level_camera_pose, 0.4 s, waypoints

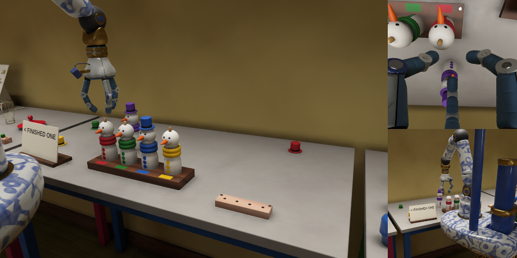R -280 215 897, 1 100 -1, -56 1 83, 45, tips 0 -30 147, 27 16 146, -27 15 147. Base. Camera 392, -1 31 95, 100 4 0
R430554474501600499444501583045t500500500i500500500m500500500 B500500500

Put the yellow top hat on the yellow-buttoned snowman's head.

R400562495500600500415500553046i499500500m500499500
